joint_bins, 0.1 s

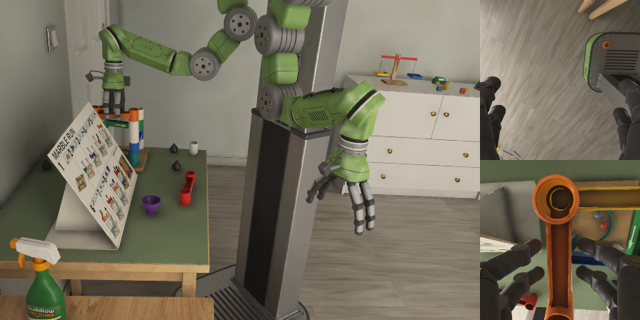R joints 40 -33 58 81 135 134 -149, 332 -387 198, 4 6 -100, -50 -86 -8, 38, tips 18 -27 146, 18 27 146, -18 27 147, -18 -27 147. L joints 81 -34 39 108 60 -148 70, 122 446 212, 0 0 -100, 0 -100 0, 126, tips 18 74 147, 18 -74 147, -18 -74 147, -18 74 147. Torso joints 845. Base. Camera 818 961 688, -56 -72 -41, -81 58 9

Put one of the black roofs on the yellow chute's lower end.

128 125 136 128 122 136 122 92 128 128 128 128 129 128 128 128 128 128 128 128 128 128 128 128 128 128 128 255 128 128 128 128 128 128 128 128 128 128 128 128 128 128 128 128
